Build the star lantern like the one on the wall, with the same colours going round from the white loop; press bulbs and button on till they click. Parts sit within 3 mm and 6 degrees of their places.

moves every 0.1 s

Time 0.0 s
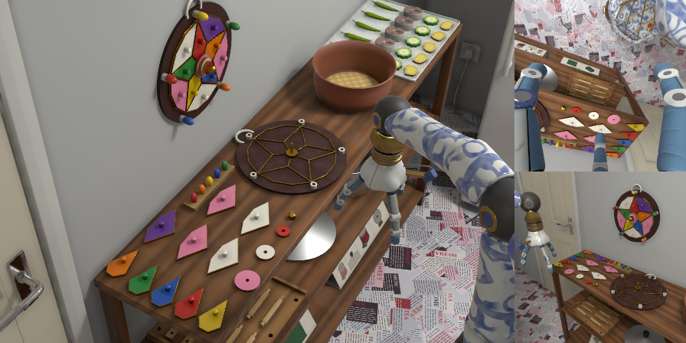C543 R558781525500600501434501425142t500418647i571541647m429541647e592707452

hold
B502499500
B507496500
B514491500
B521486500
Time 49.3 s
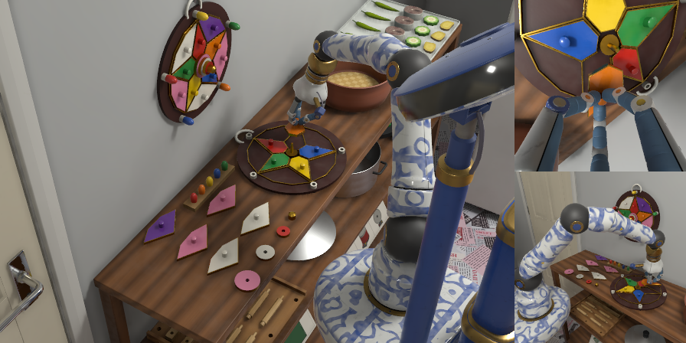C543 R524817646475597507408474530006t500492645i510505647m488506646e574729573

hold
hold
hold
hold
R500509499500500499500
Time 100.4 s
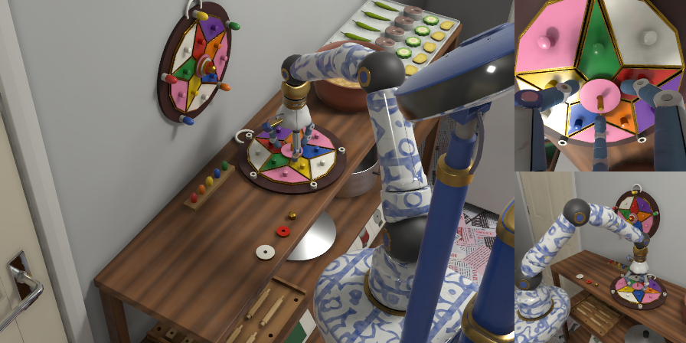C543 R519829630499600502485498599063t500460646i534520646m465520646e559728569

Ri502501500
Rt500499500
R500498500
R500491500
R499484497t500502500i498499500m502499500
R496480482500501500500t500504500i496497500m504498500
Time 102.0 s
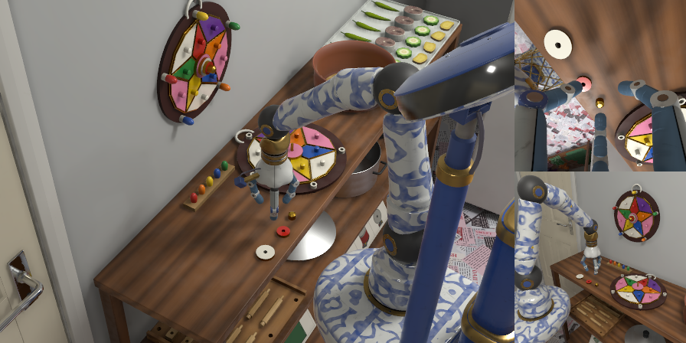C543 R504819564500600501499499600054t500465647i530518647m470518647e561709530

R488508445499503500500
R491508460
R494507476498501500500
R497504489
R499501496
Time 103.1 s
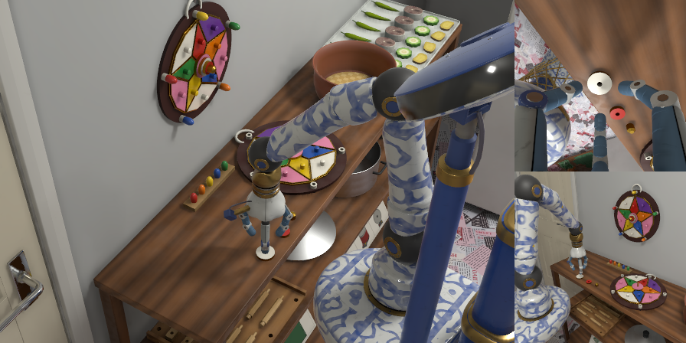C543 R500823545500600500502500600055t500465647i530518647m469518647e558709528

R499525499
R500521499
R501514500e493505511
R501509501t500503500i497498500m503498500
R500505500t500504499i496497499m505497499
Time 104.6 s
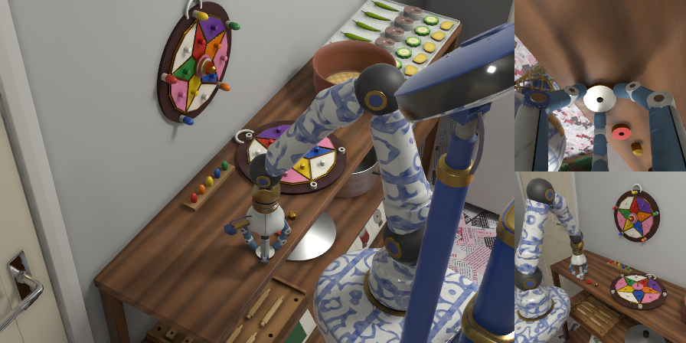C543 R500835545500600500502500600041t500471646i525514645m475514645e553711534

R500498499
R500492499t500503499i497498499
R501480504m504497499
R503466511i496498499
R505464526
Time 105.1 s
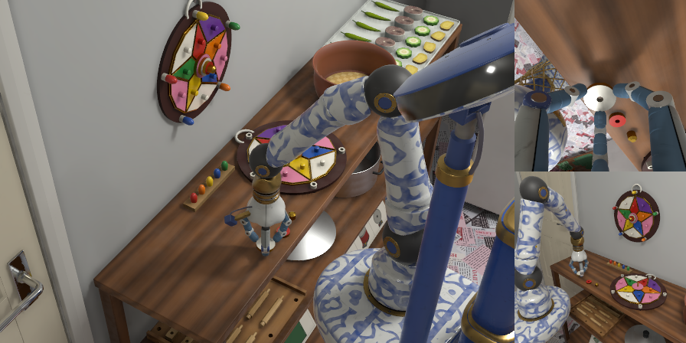C543 R500829546500600500502500600040t500472646i524514645m476514646e558709529

R509473544
R512483558
R514492563
R514498564
R514500564
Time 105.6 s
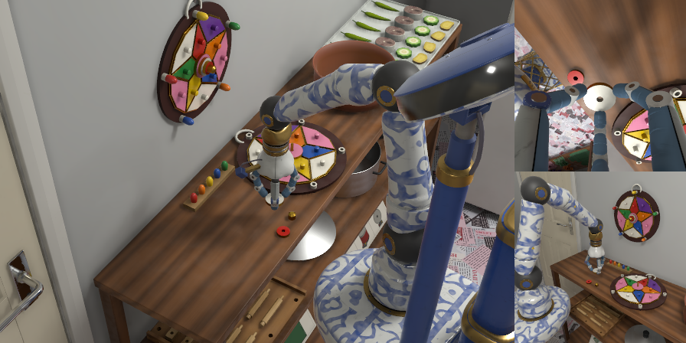C543 R507818576500600499502501600040t500471646i524514646m475514646e561710536

R514501563
R514501565
R514501565e501515537
R514500563e503517537
R513500560502500501500
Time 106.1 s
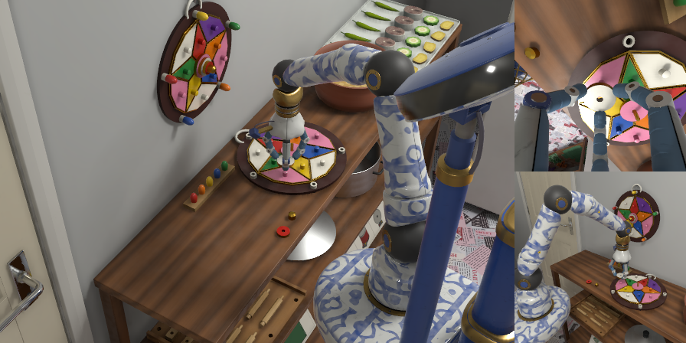C543 R515818611500600499502501600040t500471646i524514646m475514646e560718556

R511501554
R509501542
R506501528
R503500514
R501500505
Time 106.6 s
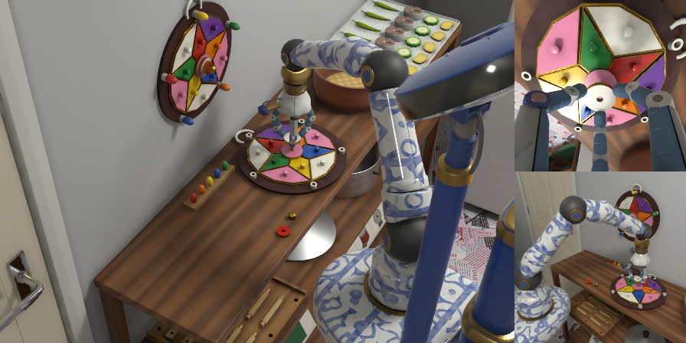C543 R519818630500600500502500600040t500471646i524514646m475514646e560725567

R500500501
hold
hold
R500504499
R500509499501500499500
R500510500
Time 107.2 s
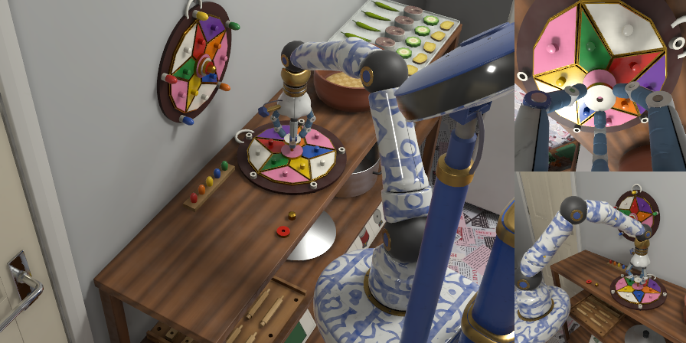C543 R519820630500600501502499600040t500471646i524514646m475514646e560726567

R499509500501500500500
R500510499
R500511499m503496498
R500509500
R500508500
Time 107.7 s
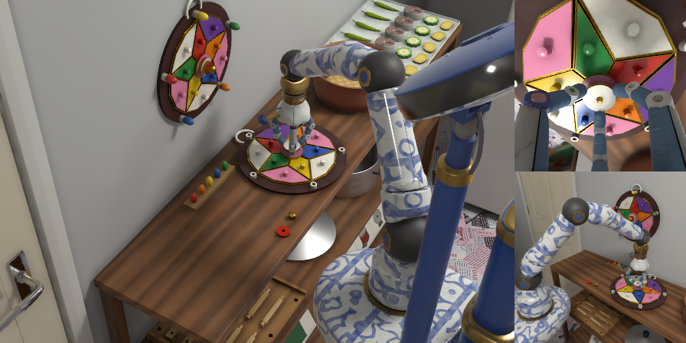C543 R519825630500600502502498600040t500471646i524514646m475513646e559727568

R500506500
R500504500t500502499i498499499m503498499
Rt500501500i499500500m501499500
Rt500499500i501500500m499500500
R500499500t500499500i501501500m499501500
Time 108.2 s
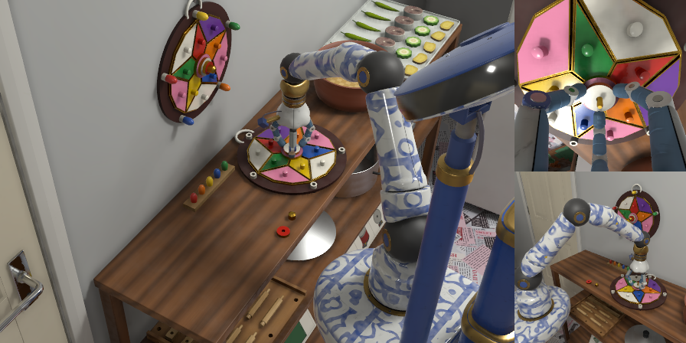C543 R519827630500600502502498600041t500470646i524514646m474513646e559727569

R500498500t500498500i502501500m498501500
R500498500t500497500i503501500m498501500
R500497500t500496500i505503500m496503500
hold
Rt500497501i503502501m497503501
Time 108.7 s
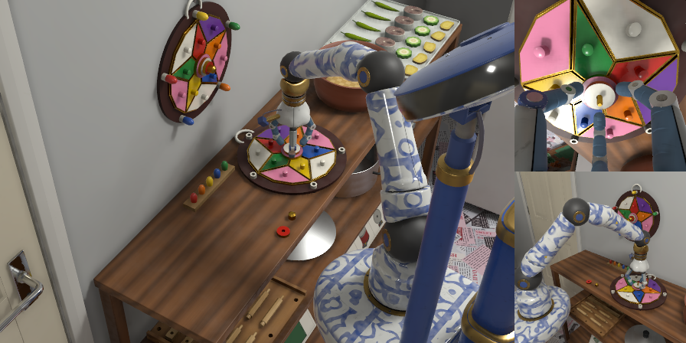C543 R519826630500600502502498600049t500467646i528516646m471515646e559727569

Ri502501501
Ri501501501
R500499500i501501500
R500493500
R500486497t500503500i497499500m503499500
R498483481t500506500i496498500m505498500
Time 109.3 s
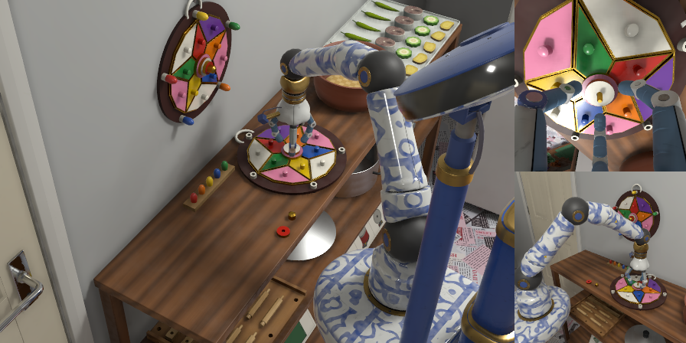C543 R519824630500600502502498600055t500465647i531518647m469517647e559726567

R496483461
R493488445t500502499m502499499
R492494436499500500500t500505498i494496498m506496498
R492498433t500501500i499499500m501499500
R492500433t500505500i496497499m505497499
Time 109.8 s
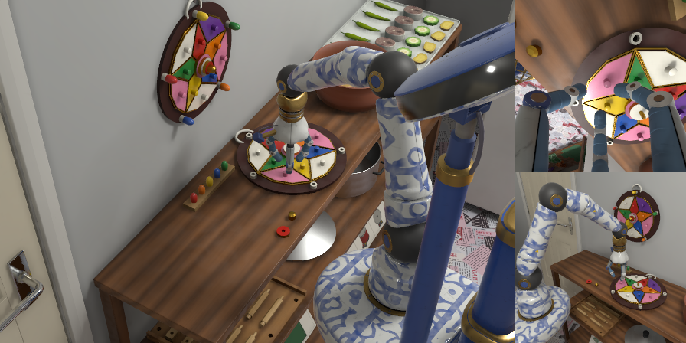C543 R515819602500600502502498600040t500472646i524514646m476514646e561714548

R492501431498500500500t500503500i497498499m504498499
R493503433t500499501i501500501m499501501
R493506439
R494508447
R496508462t500498500i501501500
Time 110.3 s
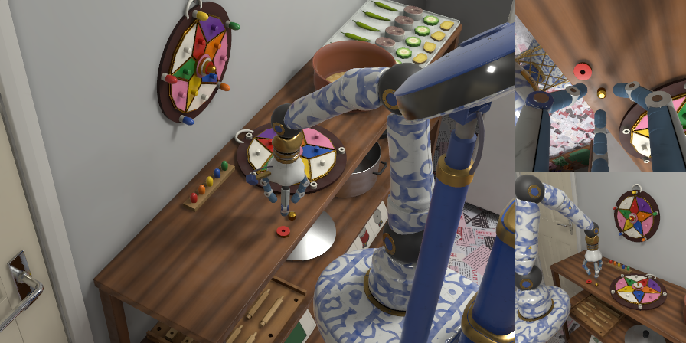C543 R511821568500600501502499600041t500471647i525514647m475514647e563708529

R497506478
R498504490
hold
hold
hold
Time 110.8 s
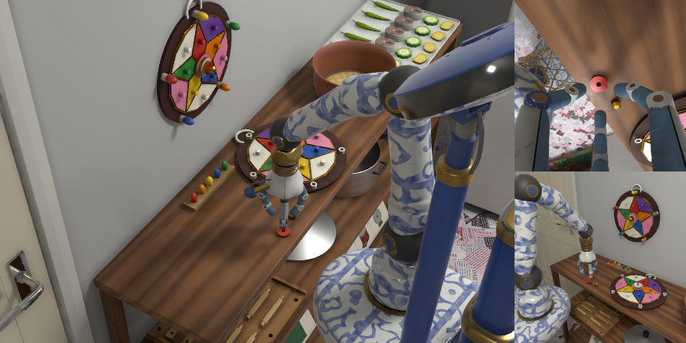C543 R511823562500600501502500600043t500470647i525515646m475515647e563708528

R501512499
R501523499499500499500
R501524500
R500520500
R501514499e496504512
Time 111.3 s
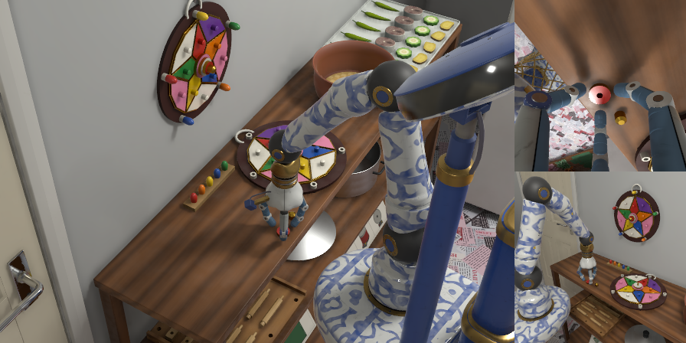C543 R511833562501600499502501600043t500470647i525515646m475515647e559710535

R500509500t500503500i498499500m503498500
R500505500t500503499i497499499m503498499
R500503500t500505499i495497499m506496498
Rt500504499i495497499m507496498
R500503500t500503499
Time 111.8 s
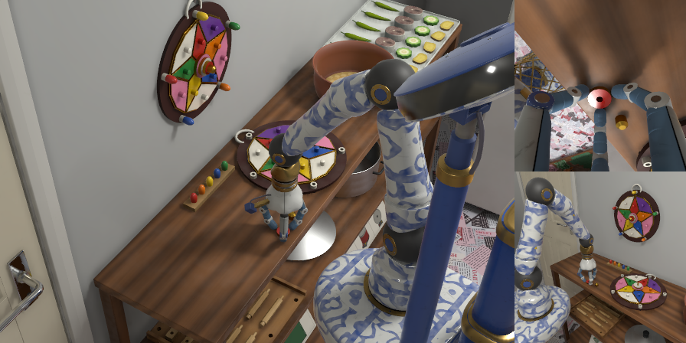C543 R511835562500600500502500600034t500474646i522513645m479512645e558711537

Rt500503499i496498499
Rm502499499
hold
hold
R500494500
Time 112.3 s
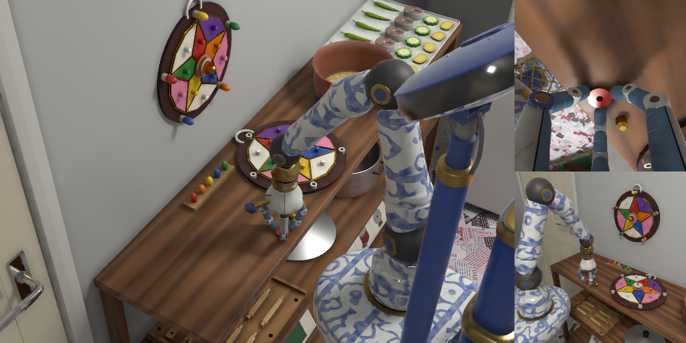C543 R511835562500600499502501600029t500476645i520512645m482510644e558711537

R500483502
R501469512t500502500i498498500
R503461525m502499500
R505468545
R507480562t500502500i497498499
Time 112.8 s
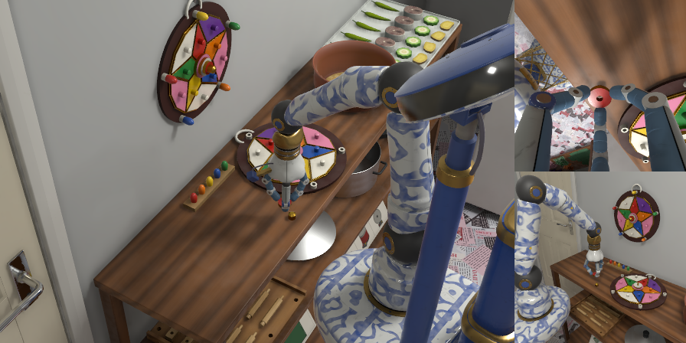C543 R513819576500600499502501600029t500476646i520511645m482510645e563709532

R507492570500500500500t500503500m503498500
R508498572t500503499
R508500572t500504499i496498499m503498499
R508501572e498522546
R508501568
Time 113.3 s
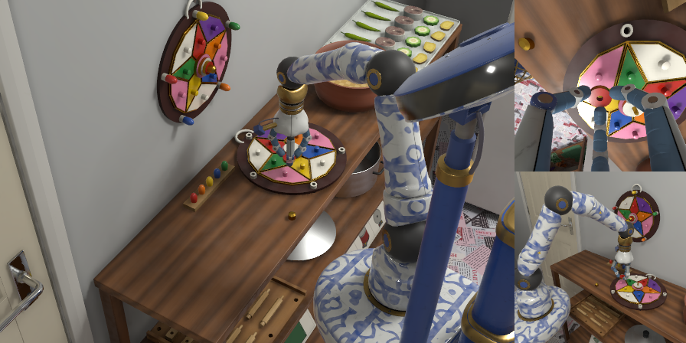C543 R517818614500600499502501600028t500477646i519512646m482510646e561717555

R507501560m504498499
R505501543
R503501526
R501500513
R500500504
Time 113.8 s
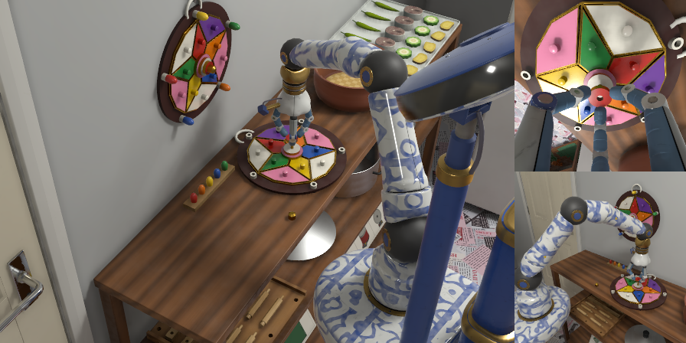C543 R519818631500600499502501600027t500477646i519512646m482510646e560726567

hold
hold
R501504500501500500500
R501508500502500499500
R501509499
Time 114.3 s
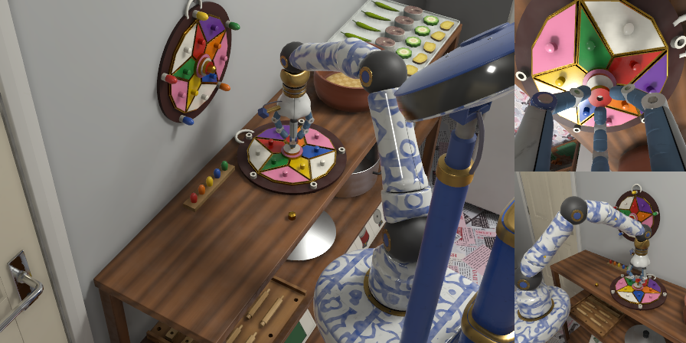C543 R519820630501600501502499600027t500477646i519512646m482510646e559726567

R500508499
R500509500
R500510500
R500508500
R500505500t500502499i497498499m503499498
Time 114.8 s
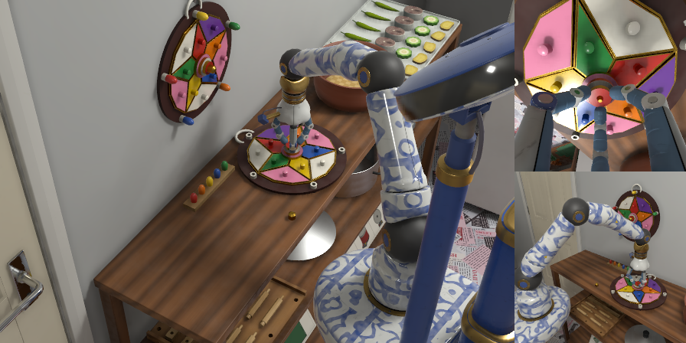C543 R519825630501600501502499600027t500477646i519512646m482510646e559727568

Rt500501500i499499500m501500500
R500499500t500499500i501500500m499500500
Rt500499500i501501500m499501500
Rt500498500i502501500m498501500
R500498500t500497500i502501500m498501500
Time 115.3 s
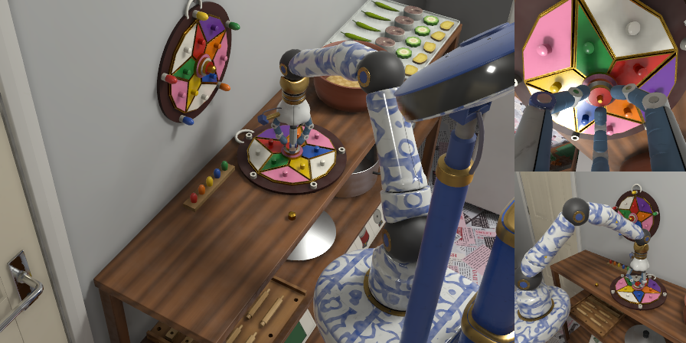C543 R519825630501600501502499600031t500475646i521513646m481511646e559727568

R500497500t500496500i503502500m495503500
Ri503501500m495503500
Rt500498500i503501500
hold
hold
